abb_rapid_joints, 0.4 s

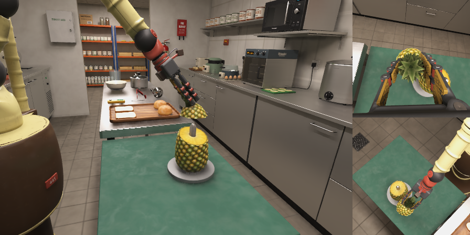R joints -23 21 3 115 -64 5 -128, 668 252 1096, 59 16 -79, 48 -86 18, 51. Torso joints 279. Camera 694 -578 1299, -9 94 -33, 99 10 2
MoveAbsJ [-23.4,21.0,3.5,115.0,-63.5,5.4,-127.5], vmax, fine, tool0;
g_MoveTo 51.0;
Set_torso [278.9];

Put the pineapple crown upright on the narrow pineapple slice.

MoveAbsJ [-23.3,22.2,-1.8,113.9,-48.9,17.5,-128.2], vmax, fine, tool0;
g_MoveTo 44.9;
